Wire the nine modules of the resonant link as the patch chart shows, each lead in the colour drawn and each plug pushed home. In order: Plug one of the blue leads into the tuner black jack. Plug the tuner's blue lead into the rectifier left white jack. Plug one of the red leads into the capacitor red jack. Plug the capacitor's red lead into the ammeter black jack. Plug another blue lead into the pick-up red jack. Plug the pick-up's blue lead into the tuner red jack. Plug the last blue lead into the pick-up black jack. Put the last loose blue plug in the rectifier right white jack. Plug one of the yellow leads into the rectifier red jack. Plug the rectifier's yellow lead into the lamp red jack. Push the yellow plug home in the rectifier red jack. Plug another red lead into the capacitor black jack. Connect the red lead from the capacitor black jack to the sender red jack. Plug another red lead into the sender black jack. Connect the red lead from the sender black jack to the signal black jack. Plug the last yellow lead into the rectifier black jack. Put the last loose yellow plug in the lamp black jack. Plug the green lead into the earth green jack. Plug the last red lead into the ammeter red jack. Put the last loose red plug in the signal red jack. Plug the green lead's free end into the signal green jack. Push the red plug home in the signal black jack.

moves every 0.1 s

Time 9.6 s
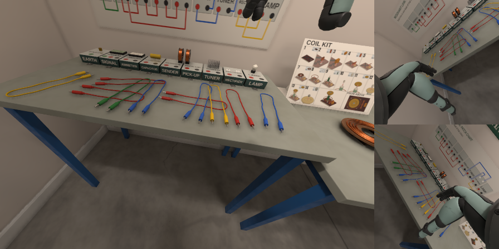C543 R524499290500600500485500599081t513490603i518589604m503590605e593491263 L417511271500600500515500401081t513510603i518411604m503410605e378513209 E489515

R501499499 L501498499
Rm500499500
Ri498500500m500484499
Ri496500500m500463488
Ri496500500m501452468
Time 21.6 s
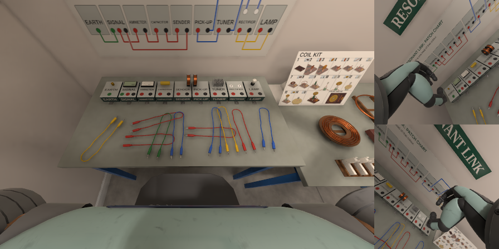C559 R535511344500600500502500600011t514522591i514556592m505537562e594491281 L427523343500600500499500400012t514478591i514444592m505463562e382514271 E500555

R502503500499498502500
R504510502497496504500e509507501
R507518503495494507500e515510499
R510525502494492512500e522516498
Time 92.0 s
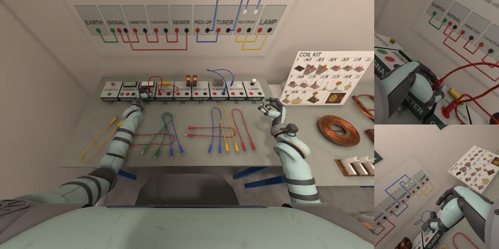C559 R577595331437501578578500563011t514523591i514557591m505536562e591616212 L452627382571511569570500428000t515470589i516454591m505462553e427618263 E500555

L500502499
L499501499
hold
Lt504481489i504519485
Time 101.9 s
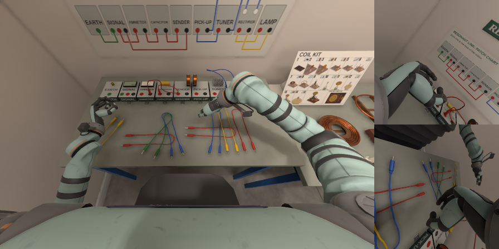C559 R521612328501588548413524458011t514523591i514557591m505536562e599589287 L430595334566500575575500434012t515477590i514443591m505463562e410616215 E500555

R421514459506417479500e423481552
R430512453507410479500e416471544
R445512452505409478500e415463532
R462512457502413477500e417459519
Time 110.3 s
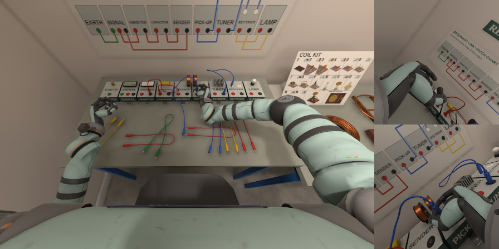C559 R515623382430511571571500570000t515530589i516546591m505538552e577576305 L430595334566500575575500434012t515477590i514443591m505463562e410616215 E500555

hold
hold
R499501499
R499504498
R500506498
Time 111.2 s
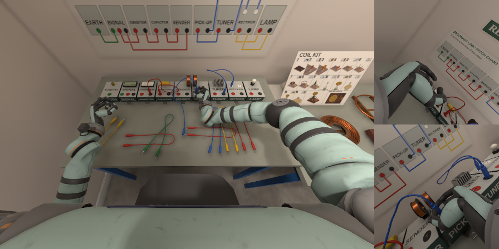C559 R515627381430511571571500570000t515530589i516546591m505538552e575579304 L430595334566500575575500434012t515477590i514443591m505463562e410616215 E500555

hold
hold
R501501499498500497500
R502502499495500494500
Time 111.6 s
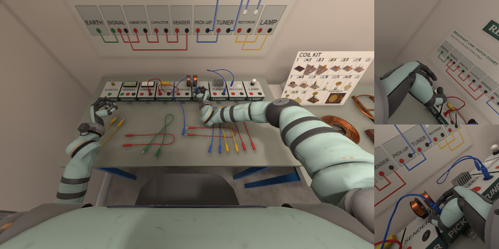C559 R515628382430514570571499570000t515530589i516546591m505538552e575578304 L430595334566500575575500434012t515477590i514443591m505463562e410616215 E500555

R502504499492500492500
R502506498491500492500
R502506499494500495500
R501508499i504481484
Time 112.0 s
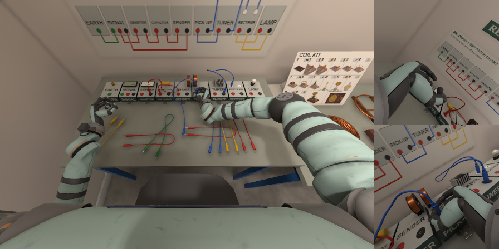C559 R515630382432527568571499570000t516530589i516546591m505538552e576574306 L430595334566500575575500434012t515477590i514443591m505463562e410616216 E500555

R501510498
R501512498
R500510499
R500507498
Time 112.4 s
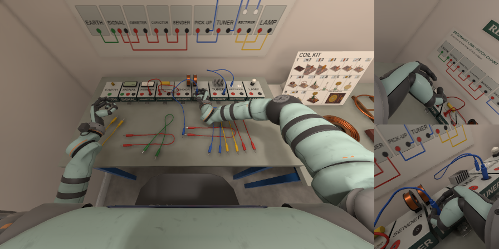C559 R515633382432527568571499570000t517530589i516546590m505538552e575576306 L430595334566500575575500434012t515477590i514443591m505463562e410616216 E500555

hold
Rt500519489i504482487
hold
hold
R501502498
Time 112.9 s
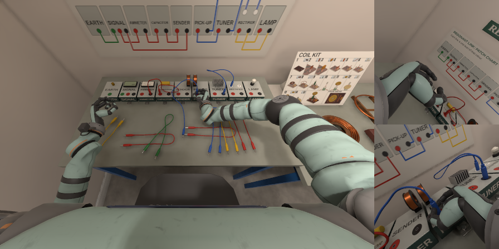C559 R516633382432528568571499571000t518530589i516547591m505538552e574576306 L430595334566500575575500434012t515477590i514443591m505463562e410616216 E500555

R501499499t500514492i503485490
R500499499t500505498i501494497
Rt500499500i500500499
Rt500499500i500501500
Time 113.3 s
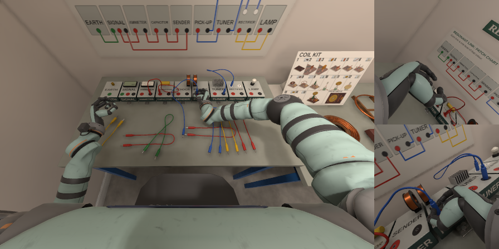C559 R516633382432528568571500570002t518528589i515548591m505538552e575576306 L430595334566500575575500434012t515477590i514443591m505463562e410616216 E500555

R500500499500500500500t500499500i500501500
R500499499t500498500i500502500
Rt499495501i499507500m500500502
Rt498492502i499508500
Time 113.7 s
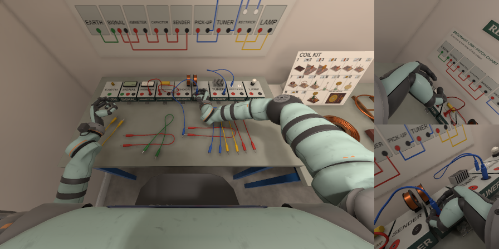C559 R516633381432528568571500570008t517525590i515552591m505538553e575576305 L430595334566500575575500434012t515477590i514443591m505463562e410616215 E500555

Rt497495501m500499508
Rt498499500i500502500m500499506
Rm500500510
R504497496t499501500m500500507
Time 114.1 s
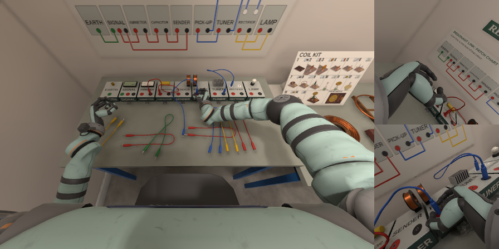C559 R516633381432528568571500570012t515522590i515556591m505536562e575576305 L430595334566500575575500434012t515477590i514443591m505463562e410616215 E500555

R507495492m500501507
R512491487m500501503
R516487482m500500498
R516481478m500500496
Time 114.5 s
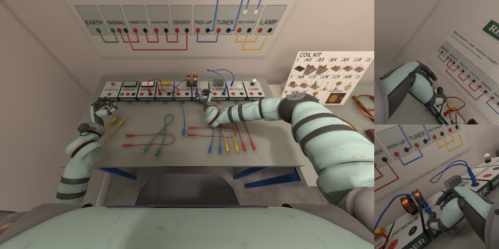C559 R521629375433528568571500570012t515522590i515556591m505537565e583573304 L430595334566500575575500434012t515477590i514443591m505463562e410616215 E500555

R514476474
R511472471
R508470471500500500500
R504473473497502499500
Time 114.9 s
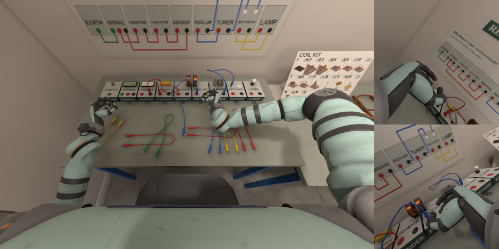C559 R525617363433530568572500570012t515522590i515556591m505537563e595567302 L430595334566500575575500434012t515477590i514443591m505463562e410616215 E500555

R499478476494504498500e508488499
R494485480491506497500e498493503
R490491484488508496500
R487495485485509495500
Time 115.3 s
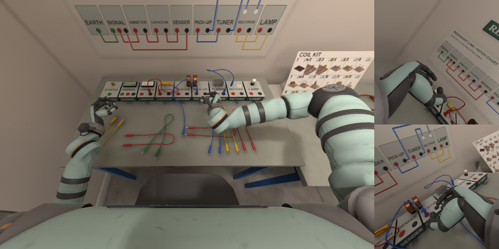C559 R523612355442544569579507561012t514522590i515556591m505537563e595564302 L430595334566500575575500434012t515477590i514443591m505463562e410616215 E500555

R487495484484509494500
R487495484485510494500
R487496485485510494500
R487498485484509495500
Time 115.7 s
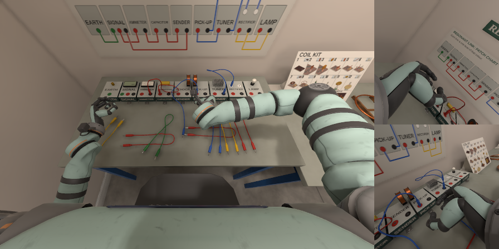C559 R517612348456564563587513547012t514522590i515556591m505537563e587566305 L430595334566500575575500434012t515477590i514443591m505463562e410616215 E500555

R487499485484509495500
R487501485485510494500
R487502485485510494500
R487502485485510495500
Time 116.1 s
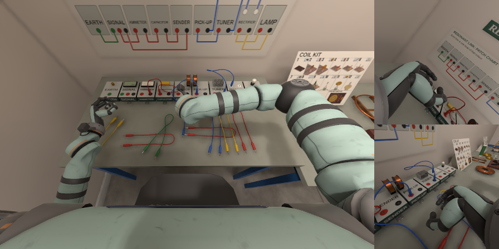C559 R512614341470580552594515530012t514522590i515556591m505537563e575565309 L430595334566500575575500434012t515477590i514443591m505463562e410616215 E500555

R488503485484510495500
R489503485484509495500
R489503485484509495500
R489504485484510494500
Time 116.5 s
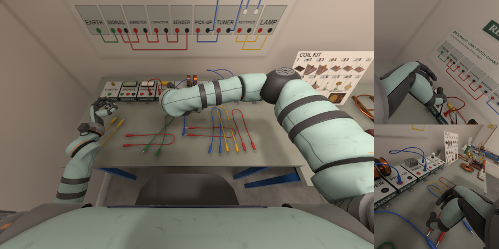C559 R507616335484592535598513512012t514522590i515556591m505537563e563559312 L430595334566500575575500434012t515477590i514443591m505463562e410616215 E500555

R488506485484510494500
R488510485485509495500
R489515485485509496500
R490517486485509496500
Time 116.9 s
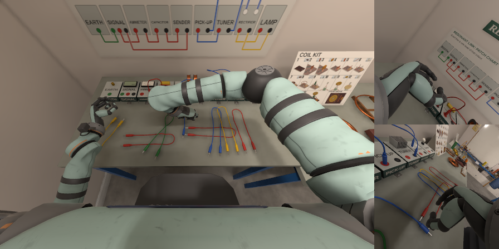C559 R502622328495599514600506495012t514522590i515556591m505537563e550557311 L430595334566500575575500434012t515477590i514443591m505463562e411616215 E500555

R491517487486508496500
R493513490490506497500
R495508493494504498500
hold
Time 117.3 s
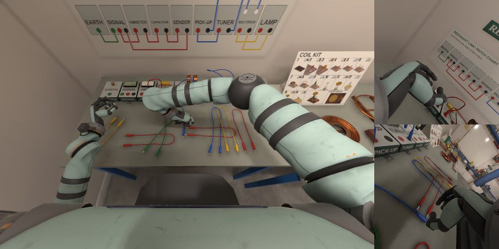C559 R499628324500600500599500487012t514522590i515556591m505537563e542561309 L430595334566500575575500434012t515477590i514443591m505463562e411616215 E500555

hold
hold
R501499499
R501500499
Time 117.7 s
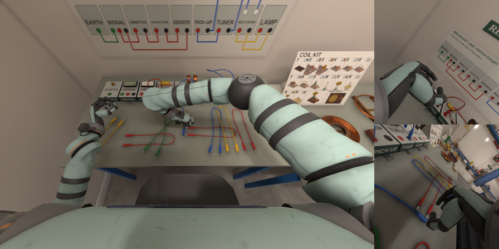C559 R499628324500600500599500487012t514522590i515556591m505537563e541561309 L430595334566500575575500434012t515477590i514443591m505463562e410616215 E500555

R501504499
R501510499
R501517498
R501522498500499500500
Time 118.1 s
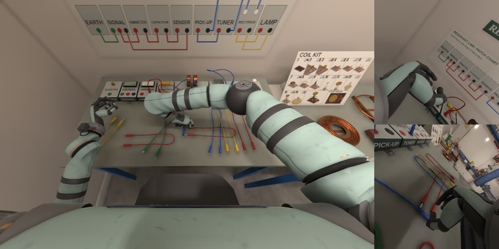C559 R499634324500600500599500487012t514522590i515556591m505537563e541565308 L430595334566500575575500434012t515477590i514443591m505463562e410616215 E500555

R502523499
R501521499
R501517499
R501512498
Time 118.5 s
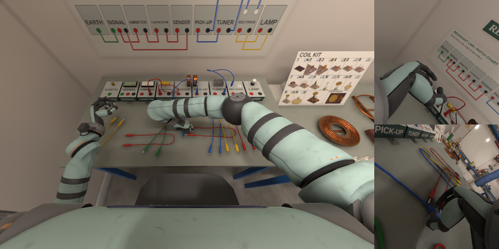C559 R499644324500600500599500487012t514522590i515556591m505537563e539573305 L430595334566500575575500434012t515477590i514443591m505463562e410616215 E500555

R501508499
R501505499
hold
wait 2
Rt500505500i500496500
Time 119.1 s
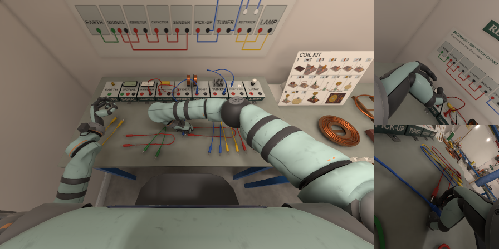C559 R499646324500600500599500488012t514522590i515556591m505537563e539576304 L430595334566500575575500434012t515477590i514443591m505463562e410616215 E500555

hold
Ri500496500
Ri500496501
R501499499i500496501
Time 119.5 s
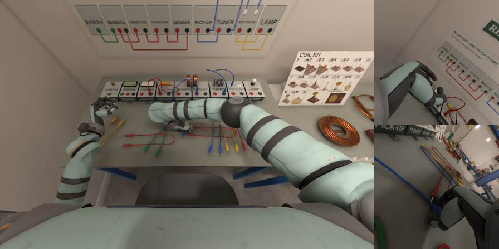C559 R499646324500600500599500488005t515527590i515552591m505537563e539576304 L430595334566500575575500434012t515477590i514443591m505463562e410616215 E500555

Rt500502500i500496500
Rt500502500i500495500
Rt501502499i501497499
Rt501510494i502490494m500500498
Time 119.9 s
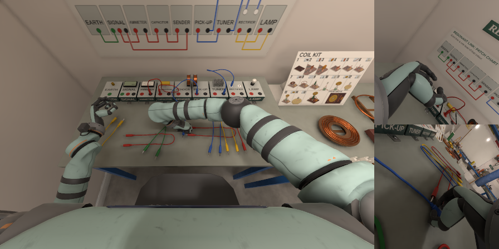C559 R499646324500600500599500488002t515527591i515548592m505537562e539576304 L430595334566500575575500434012t515477590i514443591m505463562e410616215 E500555

Rt503518488i504484488m500500497
Rt502520487i504482486
Rt502520488i504481487m500500497
hold
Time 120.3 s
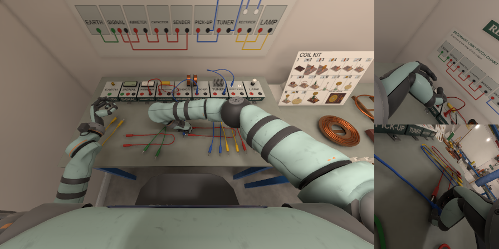C559 R499646324500600500599500488000t514530588i516547590m505537559e539576303 L430595334566500575575500434012t515477590i514443591m505463562e410616215 E500555

Rt503518489m500500497
hold
hold
Rt504519489m500500498
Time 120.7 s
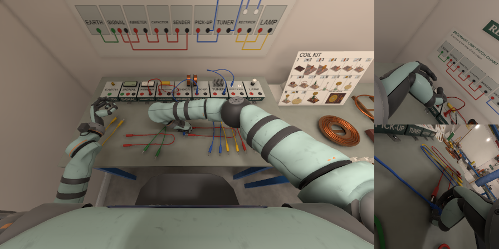C559 R499646324500600500599500488000t514530589i516547591m505537557e539576304 L430595334566500575575500434012t515477590i514443591m505463562e410616215 E500555

hold
hold
Ri504481486m500500498
hold
hold
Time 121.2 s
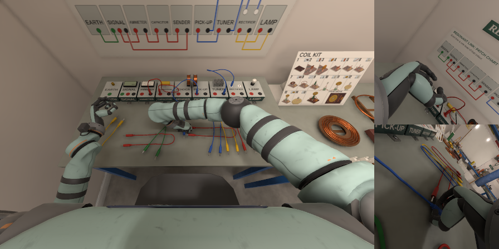C559 R499646324500600500599500488000t514530589i516547591m505537554e539576304 L430595334566500575575500434012t515477590i514443591m505463562e410616215 E500555

hold
hold
R501494499
R501487499
R501477500
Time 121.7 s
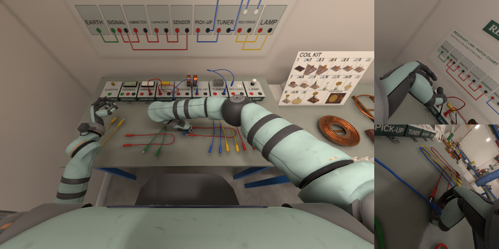C559 R499643324500600500599500488000t514530589i516547591m505537554e540574304 L430595334566500575575500434012t515477590i514443591m505463562e410616215 E500555

R502469500501499500500
R503463503505499500500
R505460506510500499500
R508458509514500499500
